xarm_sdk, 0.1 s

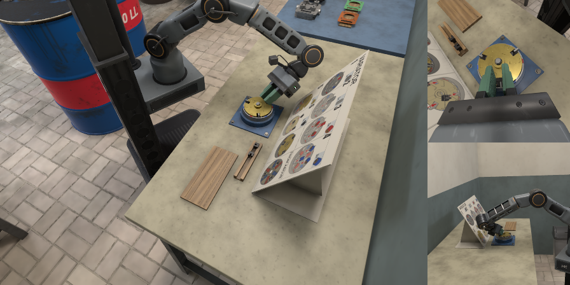R 232 -457 75, -81 6 -59, 8 100 0, 15. Base. Camera -248 -947 706, 28 54 -79, 85 -53 -5
arm.set_servo_cartesian([232.3, -456.9, 74.6, 179.6, -54.1, 175.9])
arm.set_gripper_position(137)
base.move(0.0, 0.0, 0.0)

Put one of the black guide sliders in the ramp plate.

arm.set_servo_cartesian([233.7, -457.1, 74.5, 179.7, -53.9, 175.8])
arm.set_gripper_position(237)
base.move(0.1, 0.0, 0.0)
